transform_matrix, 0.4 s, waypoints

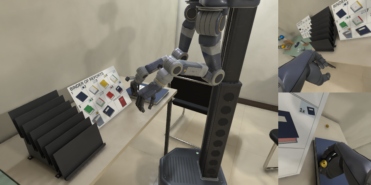R 464 -206 44, -1 0 -100, 51 -86 -1, 26, tips 14 26 125, 21 68 125, 3 67 125, -13 64 122, -28 66 110. L 344 302 240, 0 0 -100, -97 -26 0, 20, tips 15 -29 124, 21 -64 126, 4 -64 125, -12 -65 122, -28 -67 109. Base. Camera 296 1095 739, 9 -88 -47, -100 -10 -1
right matrix: 0.858 0.513 -0.009 0.464 0.513 -0.858 0.004 -0.206 -0.006 -0.008 -1.000 0.044; gripper: 0.026; thumb: 0.014 0.026 0.125; index: 0.021 0.068 0.125; middle: 0.003 0.067 0.125; ring: -0.013 0.064 0.122; little: -0.028 0.066 0.110
left matrix: 0.261 -0.965 -0.003 0.344 -0.965 -0.261 -0.001 0.302 0.000 0.003 -1.000 0.240; gripper: 0.020; thumb: 0.015 -0.029 0.124; index: 0.021 -0.064 0.126; middle: 0.004 -0.064 0.125; ring: -0.012 -0.065 0.122; little: -0.028 -0.067 0.109
base: 0.000 0.000 0.000

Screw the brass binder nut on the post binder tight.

right matrix: 0.407 0.913 -0.004 0.461 0.913 -0.407 0.004 -0.203 0.002 -0.005 -1.000 0.044; gripper: 0.027; thumb: 0.014 0.026 0.124; middle: 0.003 0.068 0.125; ring: -0.013 0.070 0.122; little: -0.028 0.072 0.110
left matrix: 0.263 -0.965 -0.009 0.343 -0.965 -0.263 0.001 0.301 -0.004 0.008 -1.000 0.241; gripper: 0.019; thumb: 0.015 -0.030 0.124; index: 0.021 -0.065 0.126; ring: -0.013 -0.064 0.122
base: 0.000 0.001 0.000
